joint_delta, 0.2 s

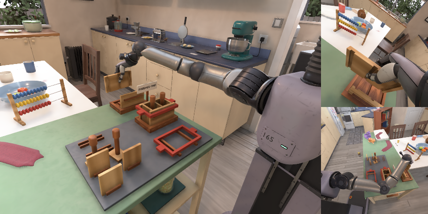R joints 135 104 69 70 -120 -70 48, 346 -698 169, 30 11 -95, 23 -97 -4, 7, tips 13 27 105, 18 47 106, 3 46 105, -11 45 102. Torso joints 745. Base. Camera 601 182 514, -44 -76 -48, -88 48 5

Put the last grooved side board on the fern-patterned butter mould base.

R502499476378550567389493t500505498i500497498m500499500r500499499 B500500500
